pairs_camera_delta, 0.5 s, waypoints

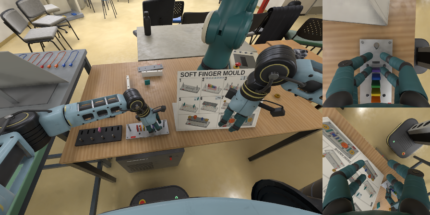R 245 43 445, 0 61 79, -59 64 -49, 48, tips 19 -32 131, 19 32 131, -19 32 131, -19 -32 131. L -24 90 626, 35 53 77, 13 78 -61, 14, tips 19 15 131, 19 -15 131, -19 -16 131, -19 16 131. Base. Camera 590, 0 -61 -79

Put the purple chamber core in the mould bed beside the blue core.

R: position x=-1 y=+0 z=+0 grip=+1 thumb thumb_x=+0 thumb_y=+1 thumb_z=+0 index index_x=+0 index_y=+0 index_z=+0 middle middle_x=+0 middle_y=+0 middle_z=+0 ring ring_x=+0 ring_y=+0 ring_z=+0 | L: position x=+0 y=+0 z=+0 rotation rx=+0.3 ry=-0.5 rz=+0.5 grip=+17 thumb thumb_x=+0 thumb_y=+9 thumb_z=+0 index index_x=+0 index_y=-9 index_z=+0 middle middle_x=+0 middle_y=+0 middle_z=-3 ring ring_x=+0 ring_y=+1 ring_z=-3 | base forward=+0 left=+0 turn_left=+0.0
